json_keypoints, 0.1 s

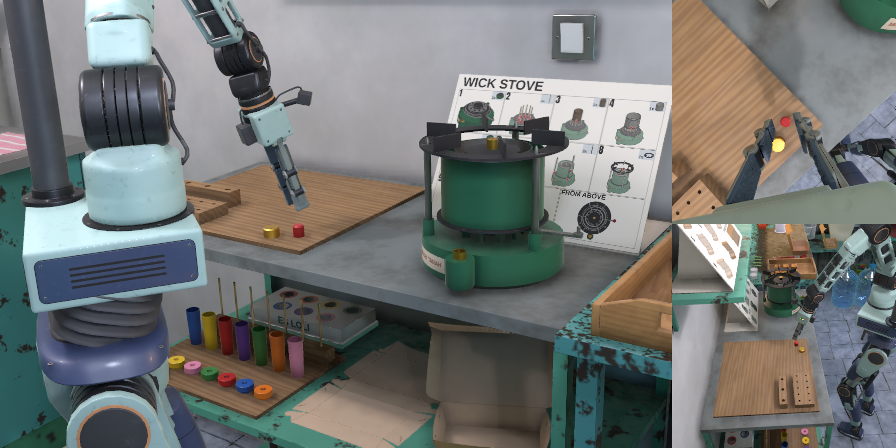R 334 345 949, 30 3 -95, 11 -99 1, 35. Base. Camera -43 -1182 1408, 27 91 -31, 95 -30 -5
{"arm": {"points": [298.8, 341.8, 1063.5, 331.3, 372.3, 948.8, 337.5, 317.7, 949.2]}, "base": [0.0, 0.0, 0.000]}

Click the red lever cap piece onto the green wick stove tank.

{"arm": {"points": [298.8, 342.1, 1060.9, 331.1, 373.3, 946.2, 337.4, 318.7, 946.3]}}
